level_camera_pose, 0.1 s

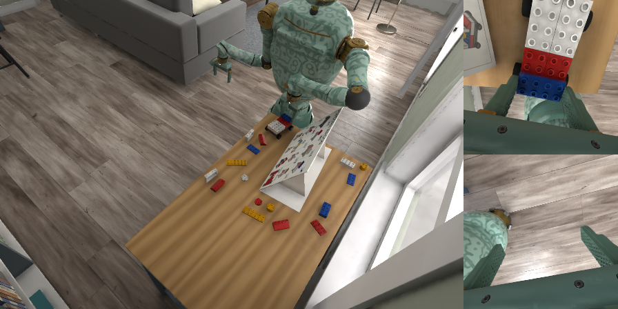R -5 1061 1528, -1 100 -1, -77 0 63, 110. L 343 933 1027, 0 100 0, -68 0 74, 63. Base. Camera 1741, 4 78 63, 100 -6 0
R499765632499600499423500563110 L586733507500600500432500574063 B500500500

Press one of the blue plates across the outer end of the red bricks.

L586734507500600500432500574053
